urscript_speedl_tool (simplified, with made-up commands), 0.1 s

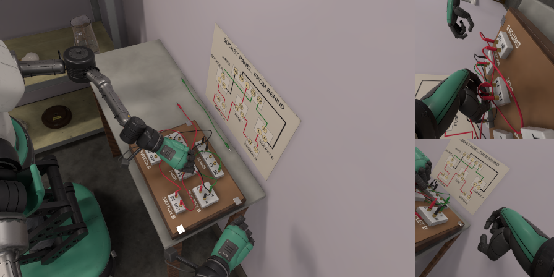R 155 784 248, 34 82 47, 49 -58 66, 5, tips 18 32 106, 18 61 107, 7 44 74, -10 40 66, -22 39 60. L 25 832 482, 55 76 35, -68 15 72, 0, tips 16 -37 106, 19 -55 108, 7 -45 63, -10 -43 56, -22 -41 51. Base. Camera 900, 8 82 57, 99 -10 0

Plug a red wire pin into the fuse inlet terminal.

right: speedl(in_tool([0.000, 0.000, 0.000, 0.00, 0.00, 0.00]), a=5)
right: rq_move(241)
right: set_thumb([0.000, 0.000, 0.000])
right: set_index([0.000, 0.000, 0.000])
right: set_middle([0.000, 0.000, 0.000])
right: set_ring([0.000, 0.000, 0.000])
right: set_little([0.000, 0.000, 0.000])
left: speedl(in_tool([-0.004, -0.002, -0.005, 0.00, 0.00, 0.00]), a=5)
left: rq_move(255)
left: set_thumb([0.000, 0.000, 0.000])
left: set_index([-0.003, -0.010, 0.013])
left: set_middle([0.000, 0.000, 0.000])
left: set_ring([0.000, 0.000, 0.000])
left: set_little([0.000, 0.000, 0.000])
set_base([0.000, 0.000, 0.00])
